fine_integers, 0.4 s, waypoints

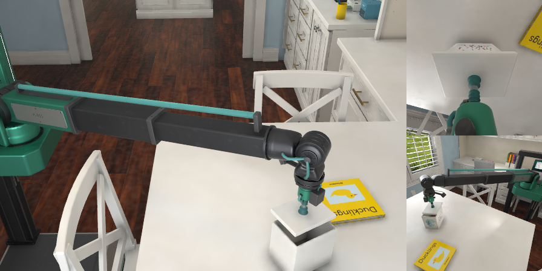R 962 -486 160, 0 0 -100, 74 68 0, 0. Camera 729 -1252 911, -1 83 -56, 100 0 -2
96200,-48587,16042,-12623,-28730,14,0

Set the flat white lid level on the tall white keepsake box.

96949,-49760,15889,-12638,-28752,39,0
